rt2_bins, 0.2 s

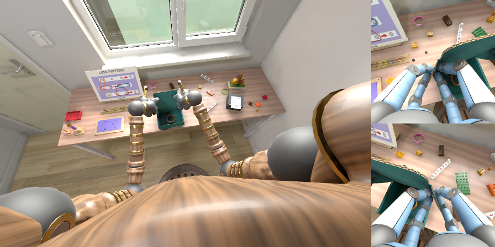R 647 -101 929, 58 17 -79, -34 -84 -42, 13, tips 0 -14 180, 15 1 180, 3 19 182, -13 0 179. L 648 102 928, 58 -16 -80, 34 -85 42, 21, tips 0 24 179, 13 0 180, 3 -16 181, -13 0 180. Base. Camera 94 -14 1711, 42 -9 -90, -22 -98 0

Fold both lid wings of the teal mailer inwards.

0 126 133 128 145 134 106 255 128 131 128 130 128 128 128 125 128 130 128 128 126 122 128 110 133 151 250 128 128 128 125 128 127 128 130 128 131 128 127 128 128 128
